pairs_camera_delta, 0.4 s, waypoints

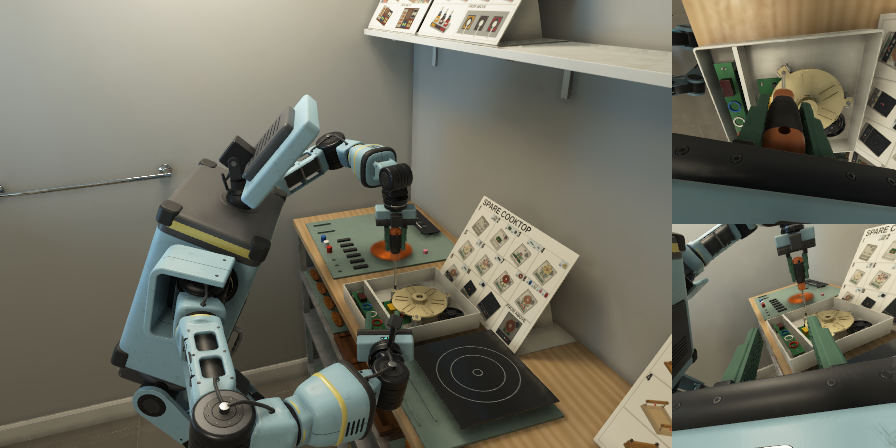R 103 206 1103, 4 -41 91, 100 -3 -6, 50. L 171 62 1452, 4 91 42, 100 -3 -5, 33. Base. Camera 855, -4 -91 -42

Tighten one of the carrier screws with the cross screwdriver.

R: position x=+0 y=+0 z=+0 | L: position x=+2 y=+2 z=+0 rotation rx=+2.2 ry=+47.7 rz=+21.8 grip=-32 | base forward=+0 left=+0 turn_left=+0.0
